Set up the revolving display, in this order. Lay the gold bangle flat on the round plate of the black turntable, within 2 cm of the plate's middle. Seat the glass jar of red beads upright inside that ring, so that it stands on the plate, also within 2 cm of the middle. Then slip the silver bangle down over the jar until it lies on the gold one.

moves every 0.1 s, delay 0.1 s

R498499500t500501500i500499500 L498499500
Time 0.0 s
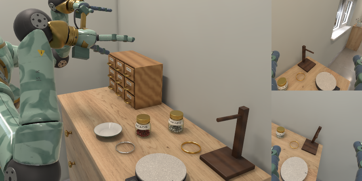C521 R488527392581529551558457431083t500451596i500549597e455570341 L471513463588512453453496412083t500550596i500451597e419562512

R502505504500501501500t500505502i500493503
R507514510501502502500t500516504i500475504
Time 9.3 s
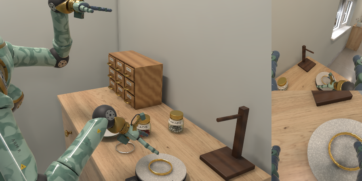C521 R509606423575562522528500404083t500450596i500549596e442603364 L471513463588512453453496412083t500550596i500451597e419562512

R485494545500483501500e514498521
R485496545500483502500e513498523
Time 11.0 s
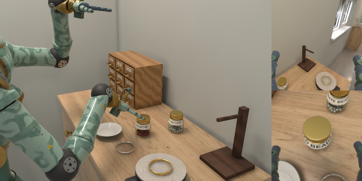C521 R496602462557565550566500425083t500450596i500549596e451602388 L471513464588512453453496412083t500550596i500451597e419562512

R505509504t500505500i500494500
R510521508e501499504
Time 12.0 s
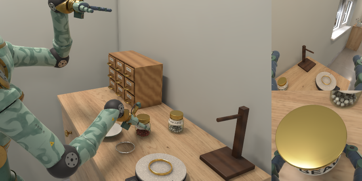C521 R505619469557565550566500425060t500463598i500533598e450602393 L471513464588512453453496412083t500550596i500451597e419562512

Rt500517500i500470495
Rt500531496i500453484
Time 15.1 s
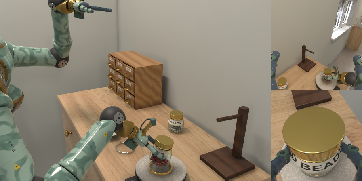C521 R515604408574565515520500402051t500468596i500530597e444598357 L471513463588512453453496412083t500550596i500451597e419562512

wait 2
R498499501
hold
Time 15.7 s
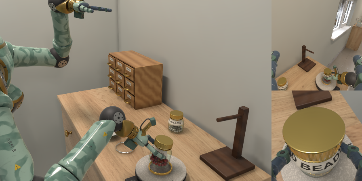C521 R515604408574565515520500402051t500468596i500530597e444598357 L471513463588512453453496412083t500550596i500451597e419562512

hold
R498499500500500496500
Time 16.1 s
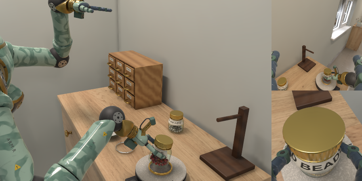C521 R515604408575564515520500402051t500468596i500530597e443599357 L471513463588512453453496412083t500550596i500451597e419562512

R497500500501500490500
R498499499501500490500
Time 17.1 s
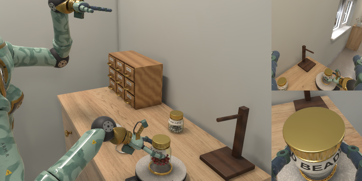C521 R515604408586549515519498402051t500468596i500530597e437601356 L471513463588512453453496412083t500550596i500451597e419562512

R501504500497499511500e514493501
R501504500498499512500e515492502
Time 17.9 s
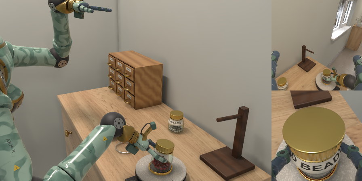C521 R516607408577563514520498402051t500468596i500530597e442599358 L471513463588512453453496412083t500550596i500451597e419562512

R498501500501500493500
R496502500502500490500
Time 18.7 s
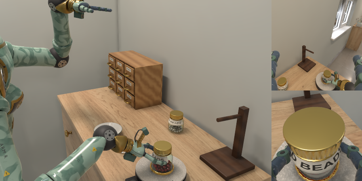C521 R516609408588545516519497402051t500468596i500530597e434603357 L471513463588512453453496412083t500550596i500451597e419562512

Rt500526494i500463486
Rt500509500i500486499
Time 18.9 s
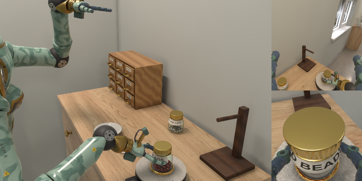C521 R516609408588546516519497402051t500468596i500530597e434603357 L471513463588512453453496412083t500550596i500451597e419562512

Rt500499500i500501500
Rt500497500i500503500
Rt500495500i500504500
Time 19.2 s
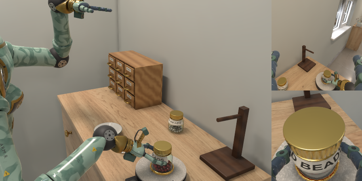C521 R516609408588546516519497402054t500466596i500531597e434603357 L471513463588512453453496412083t500550596i500451597e419562512

Rt500490500i500511500
Rt500493500
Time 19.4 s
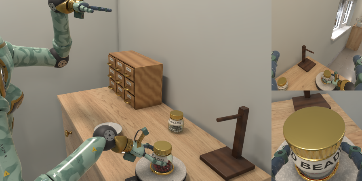C521 R516609408588546516519497402058t500464596i500533597e434603357 L471513463588512453453496412083t500550596i500451597e419562512

Ri500506500
hold
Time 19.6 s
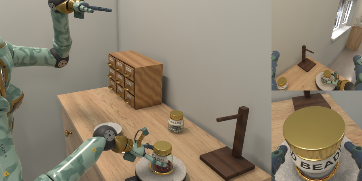C521 R516609408588546516519497402072t500457596i500540597e434603357 L471513463588512453453496412083t500550596i500451597e419562512

Rt500501500
R498498500t500497500i500505500
R489492498t500495500
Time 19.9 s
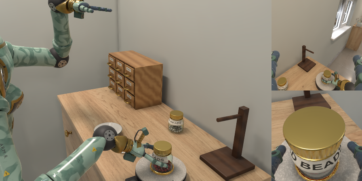C521 R516609408588546516519497402074t500457596i500542597e434603357 L471513463588512453453496412083t500550596i500451597e419562512

R477485496e493496488
R467476495500497500500i500502500
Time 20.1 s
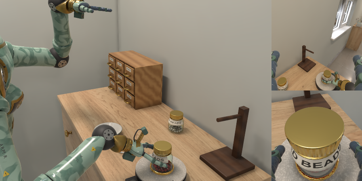C521 R514608408587546516519497402080t500455596i500546597e434603357 L471513463588512453453496412083t500550596i500451597e419562512

R463473497500493501500
R466485511500487502500
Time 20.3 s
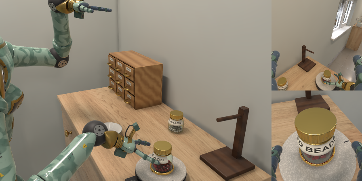C521 R508604407587546517521497402083t500452596i500547597e431601352 L471513463588512453453496412083t500550596i500451597e419562512

R473500526499483502500e501496495
R479509533499482503500e506499501
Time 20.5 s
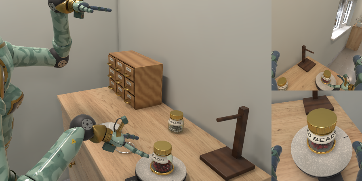C521 R502600407586547522526497404083t500452596i500548597e429599349 L471513463588512453453496412083t500550596i500451597e419562512

R483512534499482503500e509500504
R485514533499482503500e510500506
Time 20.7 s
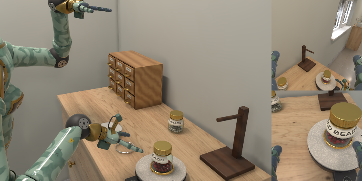C521 R496602416580549535542497409083t500452596i500548597e430599349 L471513463588512453453496412083t500550596i500451597e419562512

R485515533500481503500e511500507
R484516535500481503500e511503511
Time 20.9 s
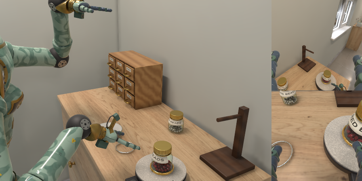C521 R493605423573551545553498415083t500452596i500548597e432599350 L471513463588512453453496412083t500550596i500451597e419562512

R484516536499483503500e511505516
R486513533499488502500e508508519
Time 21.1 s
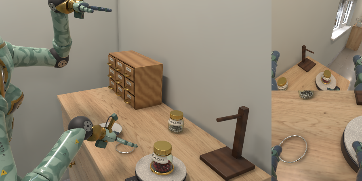C521 R489609431565553555565499424083t500452596i500548597e434600352 L471513463588512453453496412083t500550596i500451597e419562512

R489510526500493501500e504509518
R493506514
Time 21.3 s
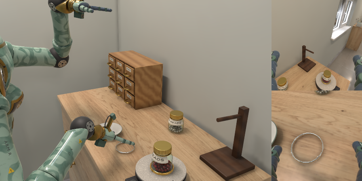C521 R486612438559554560572499430083t500452596i500548597e436601356 L471513463588512453453496412083t500550596i500451597e419562512

hold
hold
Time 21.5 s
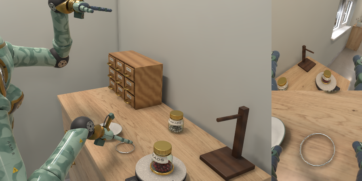C521 R485613442557554562573500432083t500452596i500548597e436603358 L471513464588512453453496412083t500550596i500451597e419562512

R499499500
R500501501
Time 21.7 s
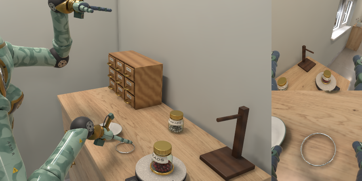C521 R485614442557554562573500432083t500452596i500548597e436603358 L471513463588512453453496412083t500550596i500451597e419562512

R503508504
R506516508
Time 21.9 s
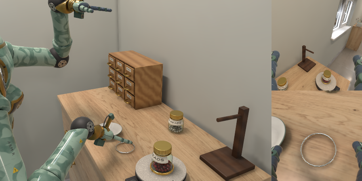C521 R485614442557554562573500432083t500452596i500548597e436603359 L471513463588512453453496412083t500550596i500451597e419562512

R507522509
R506524507
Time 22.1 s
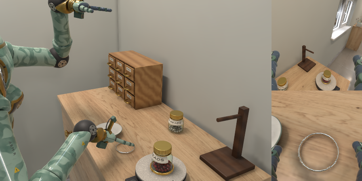C521 R487618444557554562573500432083t500452596i500548597e436604360 L471513463588512453453496412083t500550596i500451597e419562512

R503520504
R500515501
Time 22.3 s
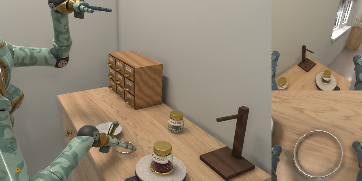C521 R488622445557554562573500432083t500452596i500548597e435605363 L471513464588512453453496412083t500550596i500451597e419562512

R499508500
hold
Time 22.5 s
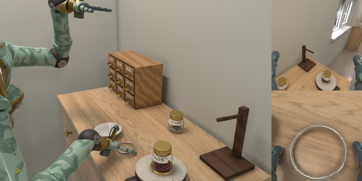C521 R488627446557554562573500432083t500452596i500548597e434606363 L471513463588512453453496412083t500550596i500451597e419562512

hold
Ri500499500
Rt500504500i500494500
Rt500513500i500488500
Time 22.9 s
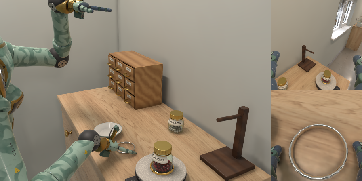C521 R488627446557554562573500432083t500452596i500548597e434606364 L471513463588512453453496412083t500550596i500451597e419562512

Ri500488500
Rt500511500i500488500
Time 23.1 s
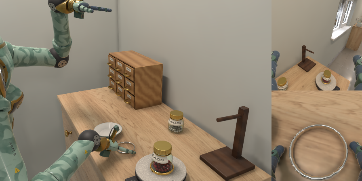C521 R488626446557554562573500432073t500458596i500542597e434606364 L471513463588512453453496412083t500550596i500451597e419562512

Rt500508500i500495500
Rt500508502i500482501
Rt500521501i500463495
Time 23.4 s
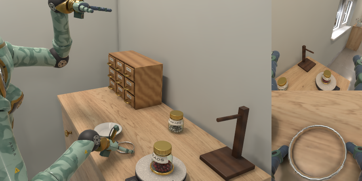C521 R488626446557554562573500432067t500461596i500539596e434606364 L471513464588512453453496412083t500550596i500451597e419562512

Rt500532496i500451484
R499499500t500533495i500453484
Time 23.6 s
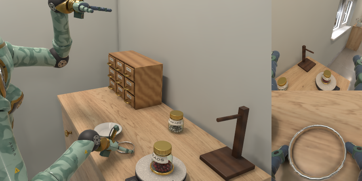C521 R488626446557554562573500432065t500462596i500538597e434606364 L471513463588512453453496412083t500550596i500451597e419562512

R499493500t500535492i500453482
R499484500t500535492
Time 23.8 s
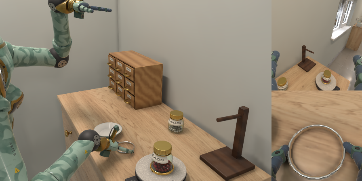C521 R488626446557554562573500432063t500462597i500536597e434606364 L471513463588512453453496412083t500550596i500451597e419562512

R500473498500502500500e510495499
R502464496500505500500e512495500
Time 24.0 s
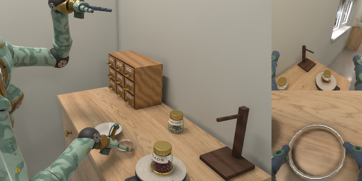C521 R488624446557554562573500432062t500463597i500536597e434606363 L471513464588512453453496412083t500550596i500451597e419562512

R507459489500510500500
R512459482500514500500
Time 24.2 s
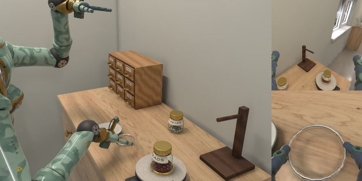C521 R489616445559554560571500430062t500463596i500536597e437605363 L471513463588512453453496412083t500550596i500451597e419562512

R517465475500516500500
R521474471500517500500
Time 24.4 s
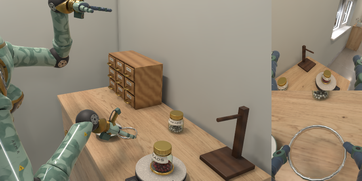C521 R492608441565554553564500423063t500463596i500536597e438604364 L471513463588512453453496412083t500550596i500451597e419562512

R523480468500518500500e508494497
R524483467500518500500e509494496
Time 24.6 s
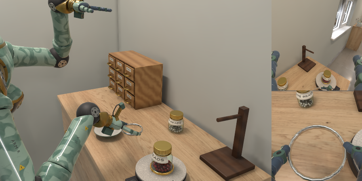C521 R496602435571555545554500416063t500463596i500536597e440604364 L471513463588512453453496412083t500550596i500451597e419562512

R524483466500517499500e509494497
R525483465500517500500e509493497
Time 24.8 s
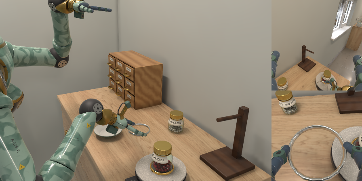C521 R502598428576555535542500409063t500463596i500536597e442602363 L471513463588512453453496412083t500550596i500451597e419562512

R525485465500515500500e509492496
R524489468499512500500e508492494
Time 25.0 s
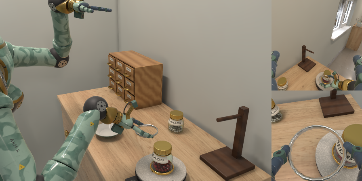C521 R507595420580554526530500405063t500463596i500536597e443601362 L471513463588512453453496412083t500550596i500451597e419562512

R517498476500507500500e503494493
R510504484
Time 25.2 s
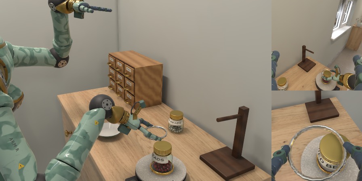C521 R513593413582555518522500402063t500463596i500536597e445599360 L471513463588512453453496412083t500550596i500451597e419562512

R504505492
hold
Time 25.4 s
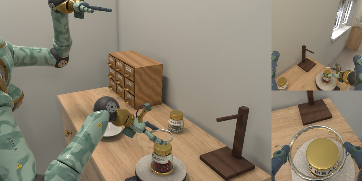C521 R515593410582555516519500402063t500463596i500536597e444598358 L471513463588512453453496412083t500550596i500451597e419562512

hold
hold
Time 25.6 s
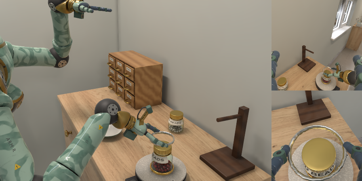C521 R516594409582555516519500402063t500463596i500536597e444598358 L471513463588512453453496412083t500550596i500451597e419562512

R500504500
R500509499
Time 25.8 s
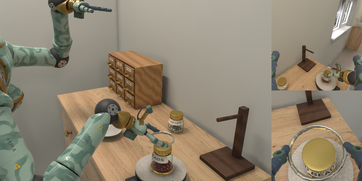C521 R516594409582555516519500402063t500463596i500536597e444598358 L471513463588512453453496412083t500550596i500451597e419562512

R500512499
R499513499
